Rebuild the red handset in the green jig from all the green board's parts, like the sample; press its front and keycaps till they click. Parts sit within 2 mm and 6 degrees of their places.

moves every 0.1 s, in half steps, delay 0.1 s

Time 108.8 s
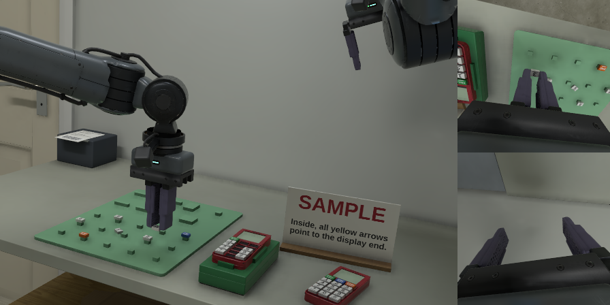C514 R578511518539591516410534527094e563494425 L480585464500600500408500539014e401507429

L592488480
L592490480
L592492480
L589494482
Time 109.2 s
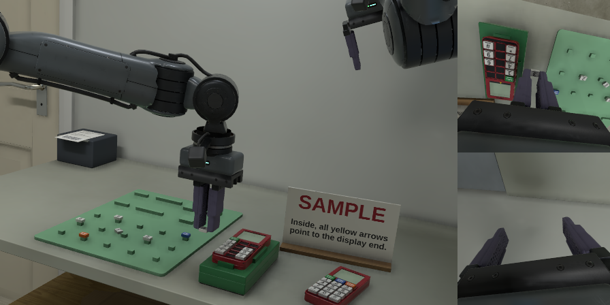C514 R578511518539591516410534527094e563494425 L500582460500600500408500540014e417510435

L573496485
L553502488
L524514494
L506522498
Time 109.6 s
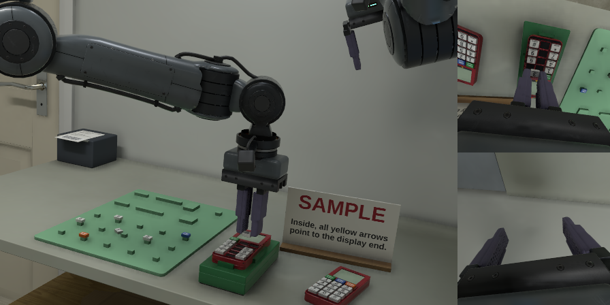C514 R578511518539591516410534527094e563494425 L517582456500600500408500540014e431510438

L500516500
hold
hold
hold
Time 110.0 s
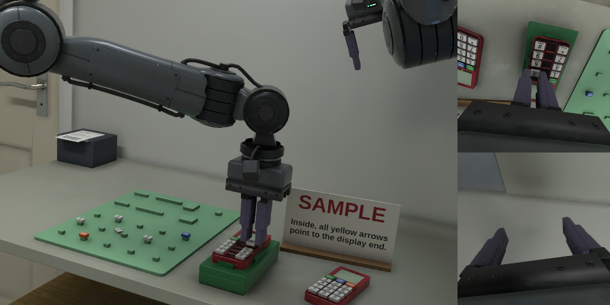C514 R578511518539591516410534527094e563494425 L518585456500600500408500540014e432509439

L498506500
L498510500
L500512500
L502512500
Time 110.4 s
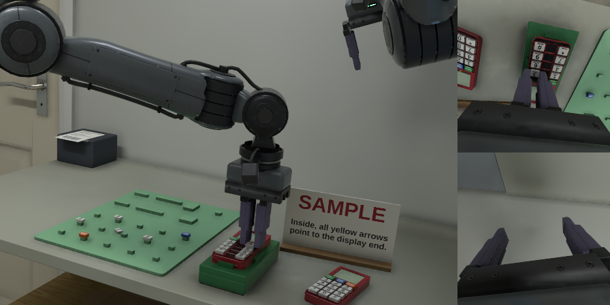C514 R578511518539591516410534527094e563494425 L517586456500600500408500540014e432509439

L500510500
L500512500
hold
hold
